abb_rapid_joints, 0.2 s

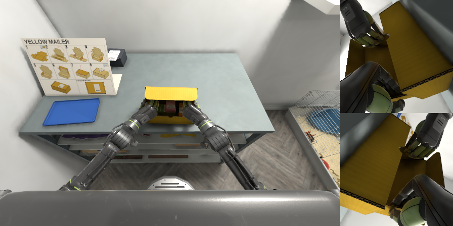R joints -6 22 -25 115 -7 -10 -58, 484 -106 115, 98 -16 -10, 17 98 13, 0, tips 14 35 123, 18 48 124, 3 49 124, -12 58 120, -27 54 108. L joints -2 27 -30 112 -13 -8 -46, 491 100 106, 99 9 -11, -11 99 -13, 15, tips 13 -27 124, 17 -55 125, 4 -60 124, -12 -62 120, -28 -66 109. Torso joints 448. Base. Head 0 56. Camera 91 0 605, 55 0 -83, 0 -100 0
T_ROB_R: MoveAbsJ [-6.5,21.6,-25.4,115.3,-6.7,-10.3,-57.7], vmax, fine, tool0;
T_ROB_R: g_MoveTo 0.0;
T_ROB_R: Set_thumb [14.4,35.5,123.4];
T_ROB_R: Set_index [18.1,47.8,124.2];
T_ROB_R: Set_middle [3.3,49.3,124.4];
T_ROB_R: Set_ring [-12.3,57.6,120.2];
T_ROB_R: Set_little [-27.3,54.0,108.4];
T_ROB_L: MoveAbsJ [-2.2,26.8,-29.9,112.4,-12.9,-7.9,-45.9], vmax, fine, tool0;
T_ROB_L: g_MoveTo 15.0;
T_ROB_L: Set_thumb [12.7,-27.3,123.9];
T_ROB_L: Set_index [16.6,-54.8,124.7];
T_ROB_L: Set_middle [3.9,-59.9,123.9];
T_ROB_L: Set_ring [-12.2,-61.9,120.4];
T_ROB_L: Set_little [-27.6,-66.3,108.9];
Set_torso [448.3];
Set_base [0.0,0.0,0.0];
Set_head [-0.2,56.4];

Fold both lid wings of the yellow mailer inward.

T_ROB_R: MoveAbsJ [-6.6,21.5,-25.4,115.2,-6.7,-10.3,-57.7], vmax, fine, tool0;
T_ROB_R: Set_thumb [16.6,54.5,116.4];
T_ROB_R: Set_index [19.3,35.8,118.2];
T_ROB_R: Set_middle [4.1,44.2,121.8];
T_ROB_R: Set_ring [-12.3,58.0,120.5];
T_ROB_R: Set_little [-27.4,54.4,108.9];
T_ROB_L: MoveAbsJ [-2.1,26.8,-29.9,112.3,-12.8,-7.9,-45.9], vmax, fine, tool0;
T_ROB_L: g_MoveTo 35.7;
T_ROB_L: Set_thumb [14.7,-21.4,123.9];
T_ROB_L: Set_index [19.6,-68.8,124.7];
T_ROB_L: Set_middle [3.9,-68.9,124.9];
T_ROB_L: Set_ring [-12.2,-71.9,121.4];
T_ROB_L: Set_little [-27.6,-73.6,109.6];
Set_base [0.1,0.0,0.0];
